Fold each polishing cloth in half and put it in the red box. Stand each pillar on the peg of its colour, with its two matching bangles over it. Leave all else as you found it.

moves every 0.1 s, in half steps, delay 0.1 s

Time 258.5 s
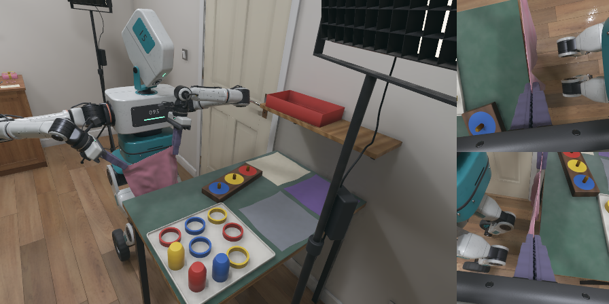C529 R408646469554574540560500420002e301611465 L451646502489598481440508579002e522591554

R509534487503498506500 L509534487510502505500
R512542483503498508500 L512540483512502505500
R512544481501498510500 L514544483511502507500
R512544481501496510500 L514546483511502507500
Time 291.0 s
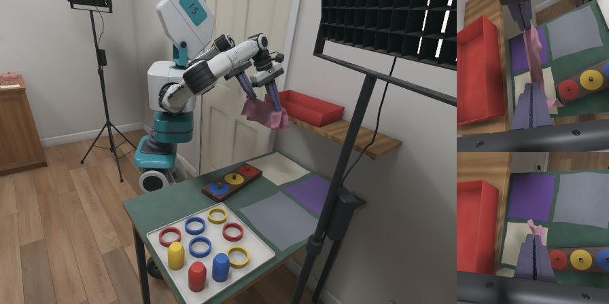C529 R557585502544590500425537445002e481546445 L535585531558578475426537444002e498541622

hold
hold
hold
hold
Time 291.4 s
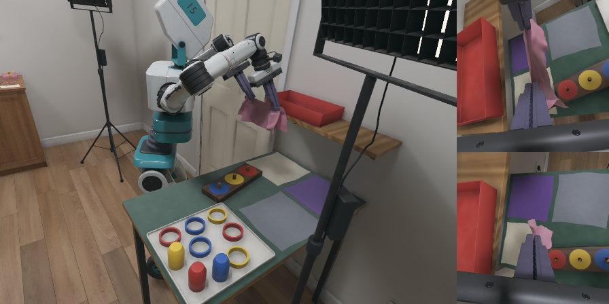C529 R556585501545589500425537445002e480547445 L534585530558578475426538445002e498541622

hold
hold
hold
hold
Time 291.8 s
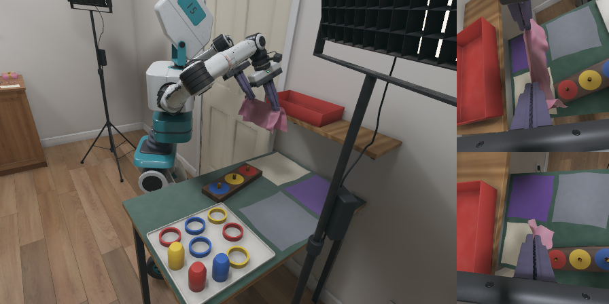C529 R556585501545590500425537445002e480547445 L534585530558578475426538445002e498541622

hold
hold
hold
hold
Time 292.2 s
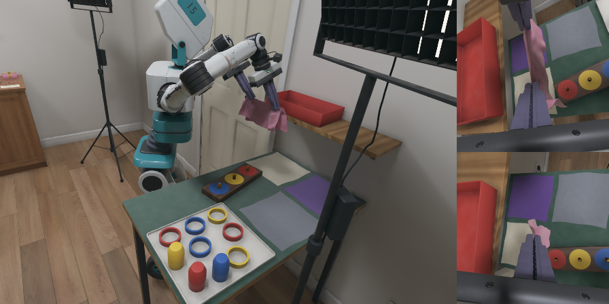C529 R556585501545589500425537445002e480547445 L534584530558578475426538445002e498541622

hold
hold
hold
hold
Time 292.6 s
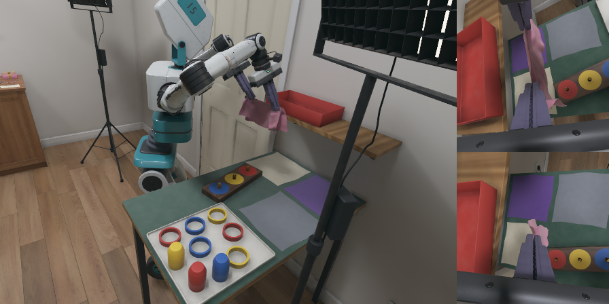C529 R556585501545589500425537445002e480547445 L534584530558578475426538445002e498541622

hold
hold
hold
hold
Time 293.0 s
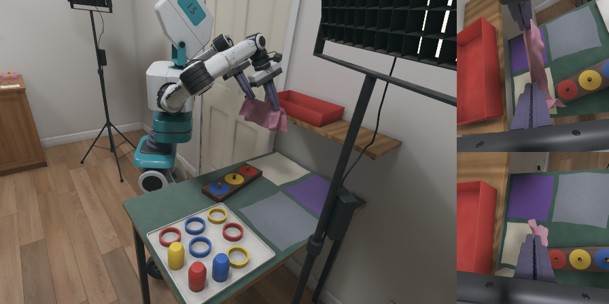C529 R556585501545589500425537445002e480547445 L534584530558578475426538445002e498541622

hold
hold
hold
hold
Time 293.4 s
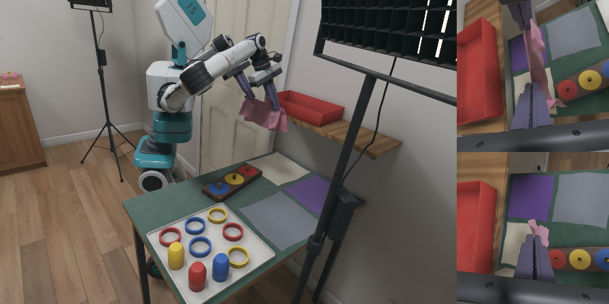C529 R556585501545589500425537445002e480547445 L534584530558578475426538445002e498541622

hold
hold
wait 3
R500494500e500494500 L500494500e500494500
R500478500e500478500 L500478500e500478500
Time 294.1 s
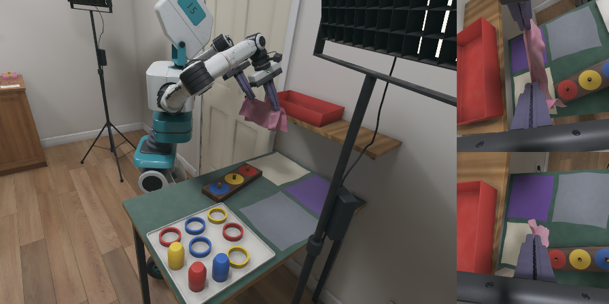C529 R556585501545590500425537445002e480546445 L534584530558578475426538445002e498541622

R500462500e500462500 L500462500e500464500
R500452500e500456502 L498452500e500456500
R500450500e500456502 L500452500e498456500
R500454500e500458502 L500454500e498458500
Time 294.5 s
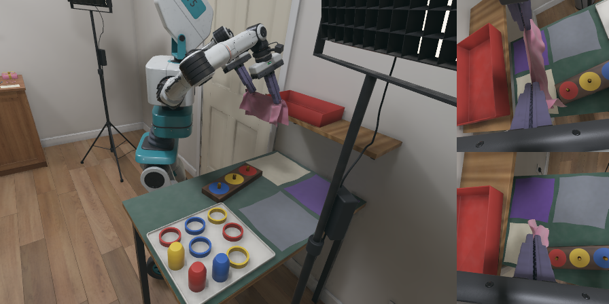C529 R556575501545590500425537445002e480537445 L534574530558578475426538445002e498532621

R500466500e500462498 L500466500e500462500
R500482500e500474496 L500482500e502472502
hold
hold
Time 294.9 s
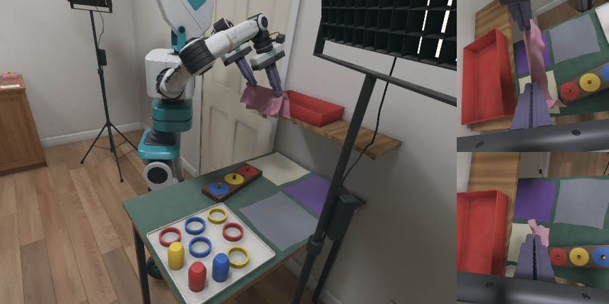C529 R556570501545589500425537445002e480532445 L534569530558578475426538445002e498526621

hold
hold
hold
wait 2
R512500501500498500500 L510498501500498500500
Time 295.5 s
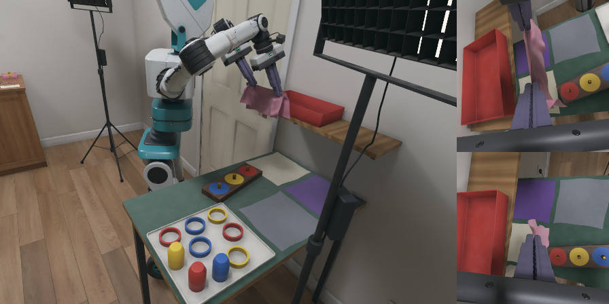C529 R556570501545589500425537445002e480532445 L534570530558578475426538445002e498526622

R528498501500496502500 L522498500500496502500
R542498502498494502500 L534498497498494502500
R550498503498494502500 L542498498498494502500
R554498505498494500500 L544496500498494502500
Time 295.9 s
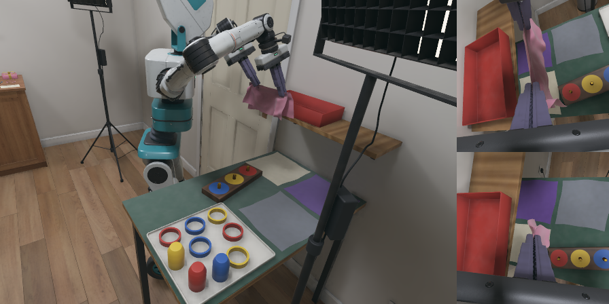C529 R561570501543590501426536443002e483531447 L538569530558578476427537442002e498527620

R554498507498492500500 L544496502498494502500
R553498513498494502500 L545498510498494502500
R550500519498496502500 L544500518498496502500
R546500526496498502500 L544500526496498504500
